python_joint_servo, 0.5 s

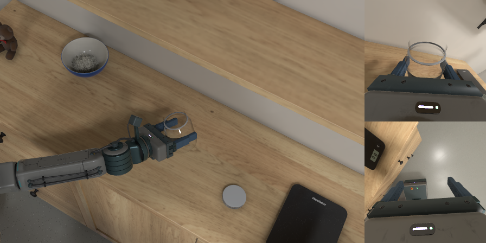R joints 48 0 68 0 -116 0, 725 -239 1084, 0 0 -100, 0 -100 0, 110. L joints -11 15 104 -44 -26 -98, 572 394 975, 93 32 -20, 37 -85 38, 77. Torso joints 916. Camera 350 -170 2036, 18 48 -86, 96 -26 6
right.servo_j([0.839, 0.000, 1.180, -0.002, -2.017, 0.000])
right.gripper.move(0.110)
left.servo_j([-0.186, 0.254, 1.808, -0.760, -0.459, -1.703])
left.gripper.move(0.077)
torso.move(0.916)

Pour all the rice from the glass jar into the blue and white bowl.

right.servo_j([0.838, 0.000, 1.182, -0.001, -2.018, 0.000])
left.servo_j([-0.101, 0.078, 1.647, -0.894, -0.440, -2.095])
left.gripper.move(0.067)
